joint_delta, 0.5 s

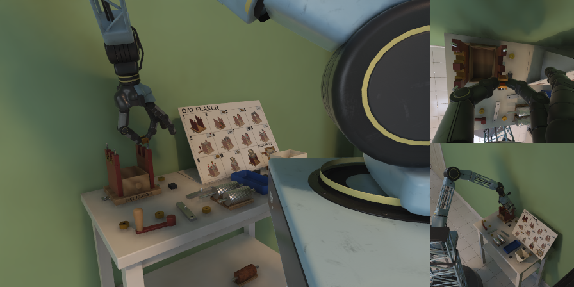R joints 11 44 -50 99 33 41 66, 534 -567 991, -1 -29 -96, -74 -64 20, 11, tips 0 -18 175, 30 95 176, 0 17 177, -30 94 177. Torso joints 504. Base. Camera 216 295 1155, 9 -97 -22, -100 -9 -4

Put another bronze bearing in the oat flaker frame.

R495513498500507494521489t500520491m500468484r500500500 B500500500
